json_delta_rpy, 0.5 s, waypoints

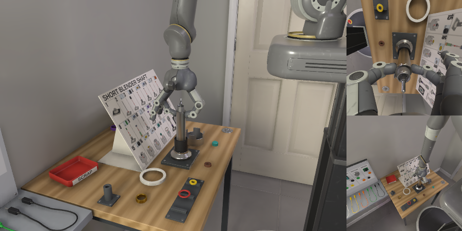R 440 29 954, 0 0 -100, 100 -3 0, 29, tips 0 -28 157, 30 95 176, 0 24 160, -30 97 176. Base. Camera 140 885 1326, 33 -86 -38, -94 -35 -1

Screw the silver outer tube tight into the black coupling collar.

{"arm": {"position": {"x": -0.6, "y": -1.3, "z": -0.3}, "rotation": {"roll": 0.3, "pitch": -0.2, "yaw": -59.8}, "grip": 0.09, "thumb": {"thumb_x": 0.0, "thumb_y": 8.6, "thumb_z": -3.3}, "index": {"index_x": 0.0, "index_y": 0.1, "index_z": -0.1}, "middle": {"middle_x": 0.0, "middle_y": -13.1, "middle_z": -5.9}, "ring": {"ring_x": 0.0, "ring_y": -2.4, "ring_z": 0.9}}}
